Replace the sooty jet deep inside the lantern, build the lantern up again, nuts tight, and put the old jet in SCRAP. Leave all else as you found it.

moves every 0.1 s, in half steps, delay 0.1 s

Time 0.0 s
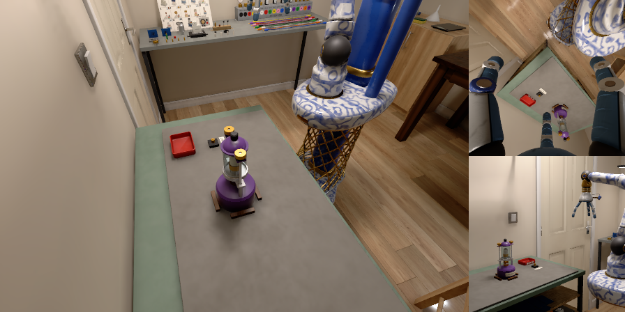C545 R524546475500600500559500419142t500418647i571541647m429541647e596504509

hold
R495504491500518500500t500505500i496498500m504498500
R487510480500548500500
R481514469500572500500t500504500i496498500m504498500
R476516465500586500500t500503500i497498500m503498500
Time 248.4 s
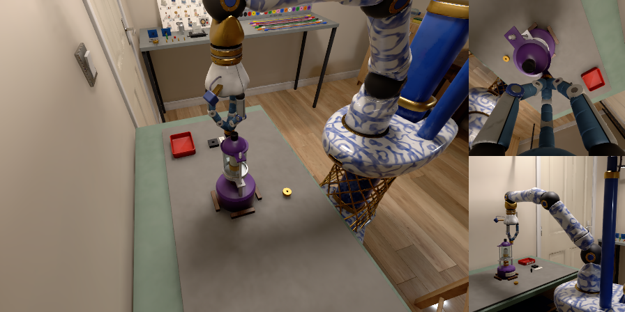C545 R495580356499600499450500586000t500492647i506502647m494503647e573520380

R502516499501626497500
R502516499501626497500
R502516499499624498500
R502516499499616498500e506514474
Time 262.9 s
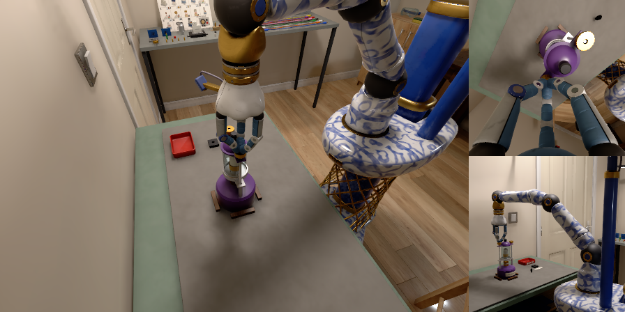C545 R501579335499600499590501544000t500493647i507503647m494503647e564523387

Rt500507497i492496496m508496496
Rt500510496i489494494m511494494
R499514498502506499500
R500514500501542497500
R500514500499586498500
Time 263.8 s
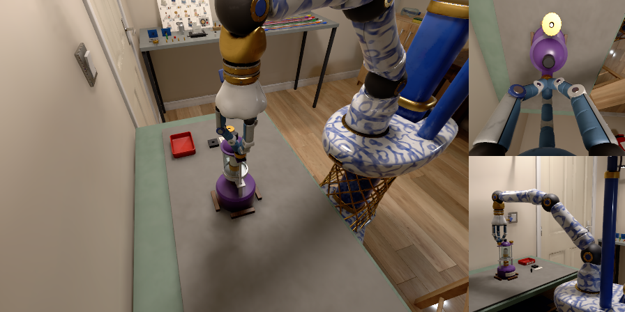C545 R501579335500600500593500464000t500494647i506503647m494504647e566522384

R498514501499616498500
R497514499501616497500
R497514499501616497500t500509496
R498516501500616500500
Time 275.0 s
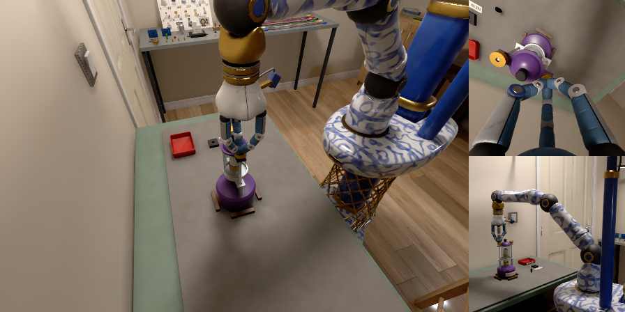C545 R501579335500600500545500411000t500493647i507504647m494504647e567522383

R501500497503378501500t500505498
R500500500501380502500
R498500501500380500500
R500498500502378499500t500504497
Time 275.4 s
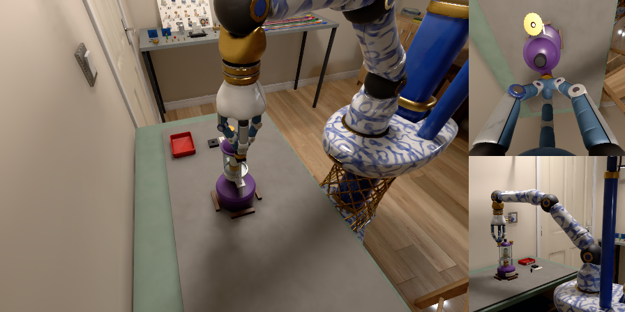C545 R501579335500600500598500479000t500493647i507504647m494505648e565523386

R500502500502386499500
R500508500500428500500
R500514500i495497497
R500514500m505497497
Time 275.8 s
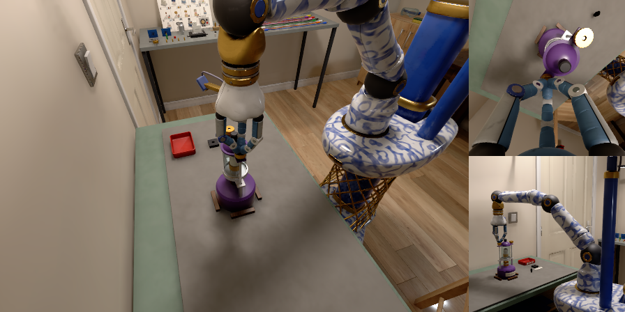C545 R501580335500600500590500544000t500493647i507504647m495504647e564523387

R498514501500508500500
R498514501500550500500
R498514501500596500500t500508496i491495495m509495495
R498514501499620498500i490495495m510494495
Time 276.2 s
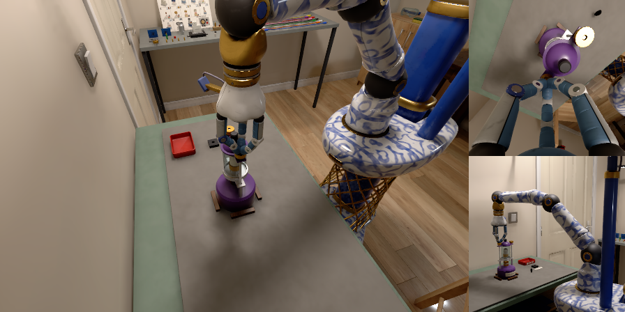C545 R501580335499600500598501522000t500493647i507503646m495504647e565522387

R498514501499624498500t500509496
R498514501499624498500
R498514501501626497500i489495495
R498514501501626497500
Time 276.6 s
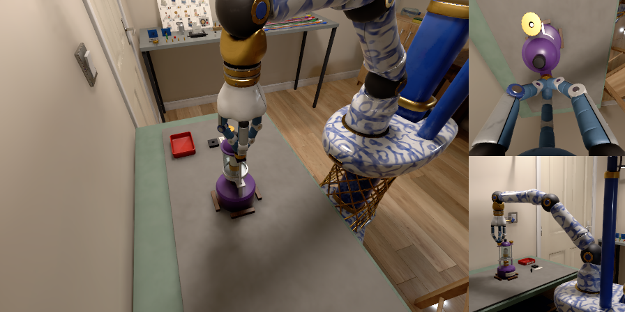C545 R501580335499600499578500438000t500493647i507503646m495504647e567522384

R498514501501624497500t500509496m511493494
R500514500499624498500
R500514500499624498500
R500514500499624498500t500509496
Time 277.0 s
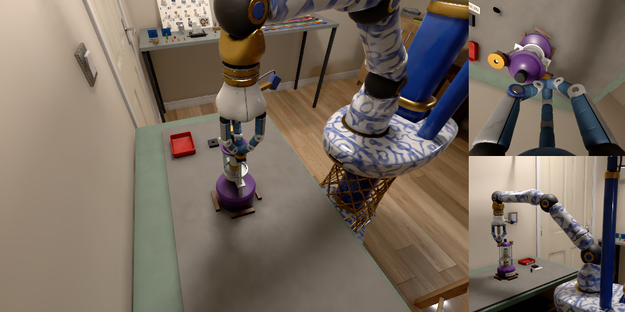C545 R501580335499600499500499400000t500494647i506503647m495504647e568522382

R500516500501626497500
R500516500501626497500
R500516500499624498500
R500516500499624498500
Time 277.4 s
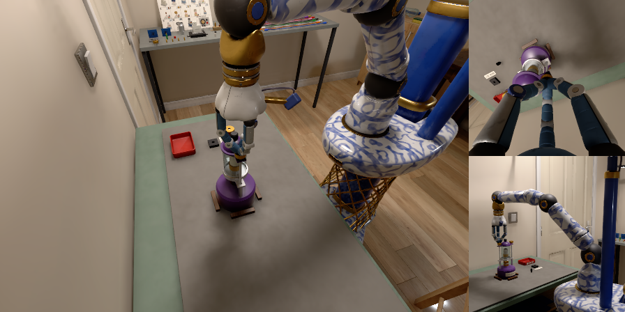C545 R501580335500600500422499438000t500494647i507503647m495504647e570522379

R500516500499624498500
R499516498499626498500
R499516498499626498500
R499516498499624498500
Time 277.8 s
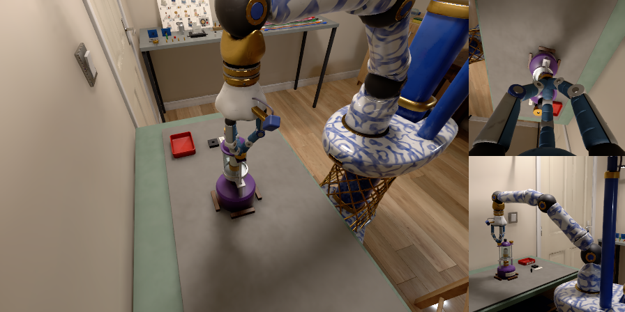C545 R501580335499600500403499522000t500494647i507503647m495504647e572523376

R499516498499624498500e510508476
R499516498499624498500
R499516498499626498500
R499516498499626498500
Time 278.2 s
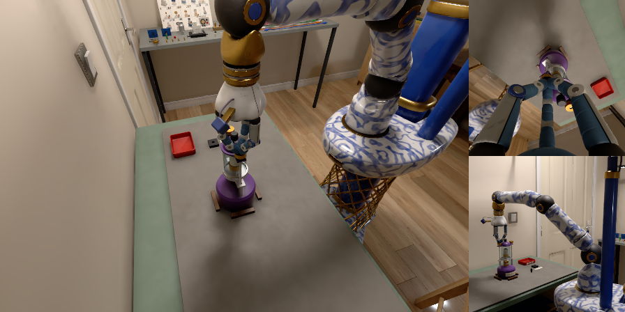C545 R501580335500600500456500590000t500494647i507503647m495504647e574524372

R499516498499624498500
R499516498499624498500
R499516498501616497500
R499516498502574499500
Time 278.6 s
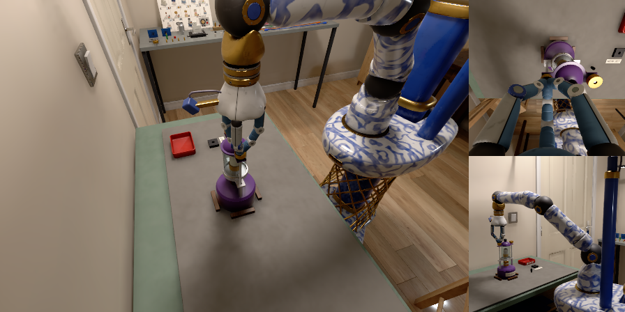C545 R501580335500600499542501591000t500494647i507503647m495504647e575526370

R499516498502530499500
hold
hold
R498504501
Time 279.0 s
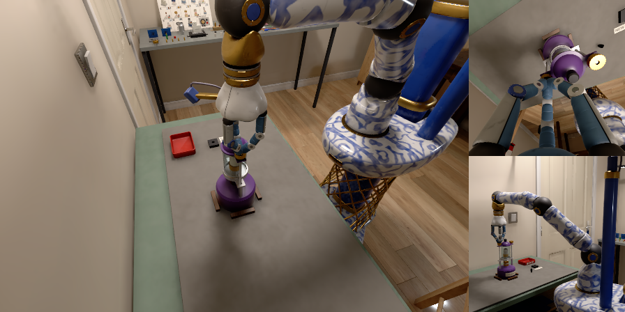C545 R501580335500600500561500579000t500494647i507503647m495504647e575526369

R498494501500494500500
R500494500500452500500
R502494499500406500500
R499498498500384500500
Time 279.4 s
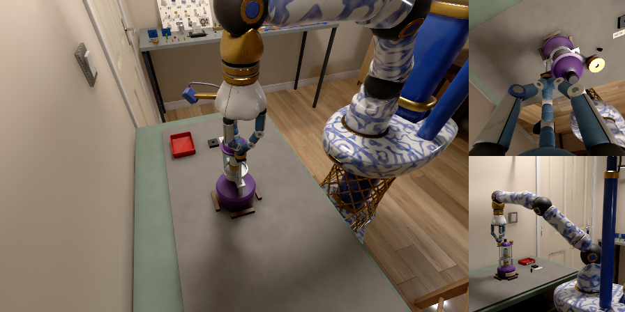C545 R501579335500600500540500591000t500494647i507503647m495504647e574525370

R498498501501380502500
R500498500501380502500
R500500500500378500500
R498500501502378499500t500506497i492496496m507495496
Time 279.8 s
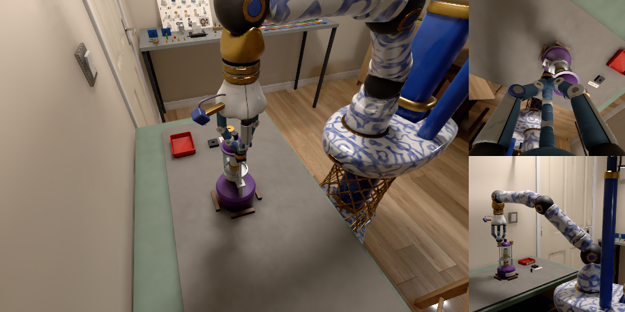C545 R501579335500600500455500589000t500494647i507503647m495504647e573524374

R500500500500378500500t500506498i493497497m506495497
R503500501500380500500t500505498i494497497m506496497
R501500502500380500500
R500500500501378502500t500504498i495497497m505496497
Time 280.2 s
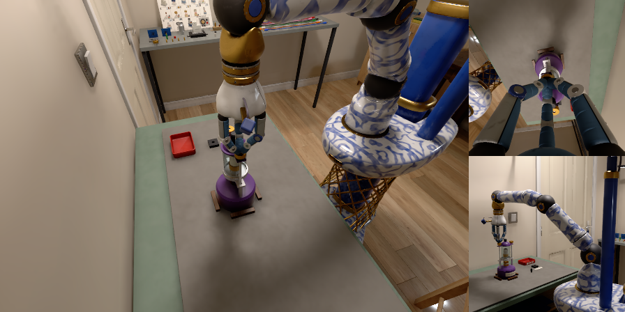C545 R501579335500600500402500521000t500493648i507504648m494504648e571523377

R498500501501378502500e496498505
R500500500502378499500t500504497
R500500500502378499500
R498500501500378500500t500505497i494497496m506496496
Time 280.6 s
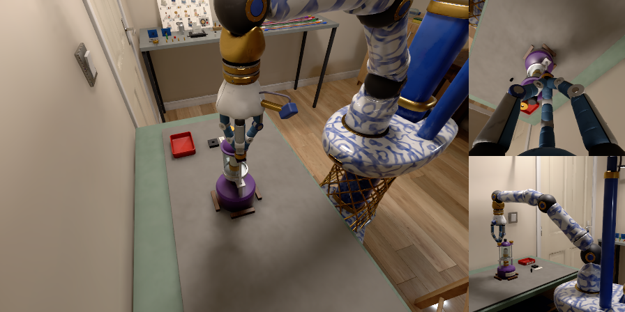C545 R501579335500600500423500436000t500493647i507504648m494504648e570523379

R500498500500378500500
R502500499501378502500
R500500500501380502500
R500498500503380501500
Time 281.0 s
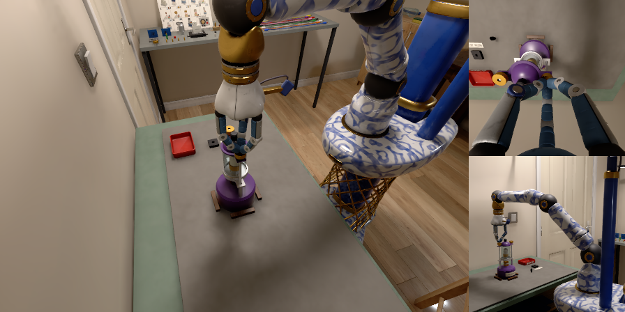C545 R501579335500600500502500400000t500493647i507504647m494504647e568522382

R500500500502378499500
R500500500500378500500
R500500500500378500500i494497497
R500500500501378502500
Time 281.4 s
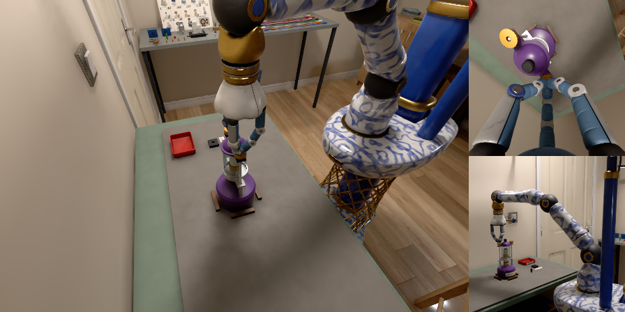C545 R501579335500600500579500439000t500493647i507504647m494504647e566523384

R500500500501378502500m506497497
R501500502501378502500
R500502500502388499500
R500508500502430499500
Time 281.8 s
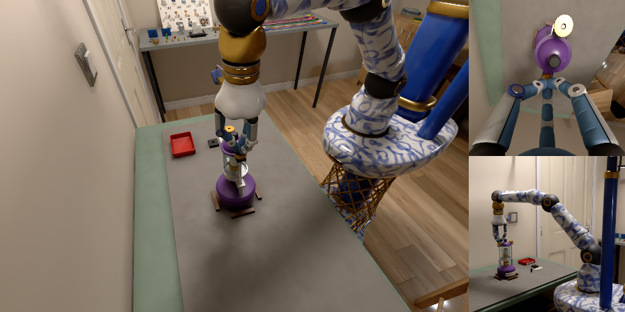C545 R501579335500600500597500524000t500493647i507504647m494504648e564523387

R500514500500474500500
R501512502m505497497
R498512501500508500500t500504497
R498514501500550500500t500508496i490495495m509495495
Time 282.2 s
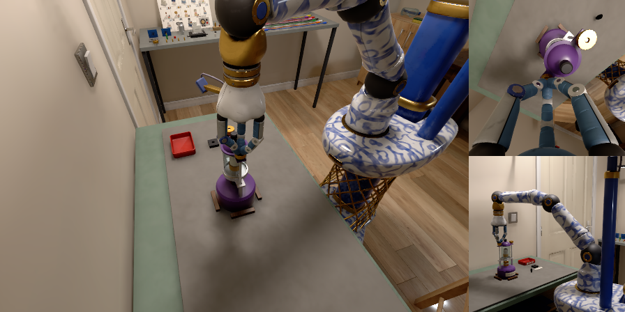C545 R501580335500600500590501543000t500493647i507503647m495504647e564523387

R498514501499596498500i489495494m510494494
R497512499499620498500t500509496
R497512499499626498500
R500512500499626498500
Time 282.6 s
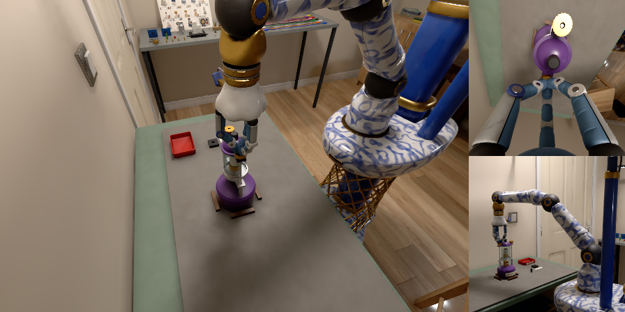C545 R501580335500600499597500478000t500493647i507503647m495504647e566522385

R500512500501624497500
R500512500501624497500t500509496m511493494
R500512500499624498500
R500514500499624498500
